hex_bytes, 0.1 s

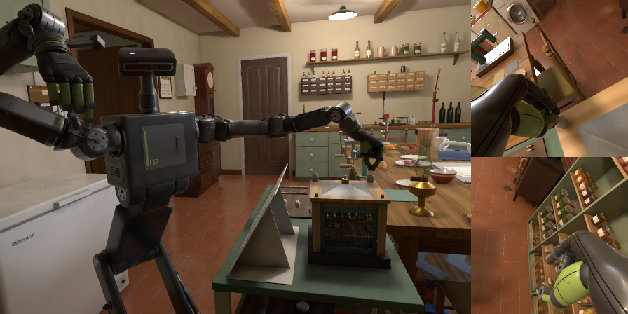R -297 27 608, 0 100 0, 71 0 -70, 22, tips 15 21 124, 15 72 125, 6 43 74, -10 40 66, -21 39 60. L 468 245 1092, -2 100 -8, -98 0 21, 0, tips 16 -44 123, 24 -52 125, 6 -46 124, -10 -40 61, -21 -40 55. Base. Camera 514, -1 17 99, 100 4 0

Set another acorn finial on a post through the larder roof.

7FB7FA800800800800C688008008008008008008008008008008008008008008008018067FB800800800FFF8087E87FA800800800800800800800800800800800800800800800
